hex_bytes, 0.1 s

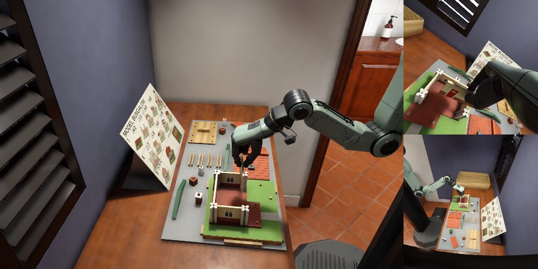R 127 607 716, -7 100 2, -97 -7 21, 0, tips 19 46 148, 23 65 150, 8 54 76, -13 52 68. Base. Camera 809, -1 57 82, 100 1 0

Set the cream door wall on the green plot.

8767C682B808803809FFF800800800800800800800800800800800800800800800
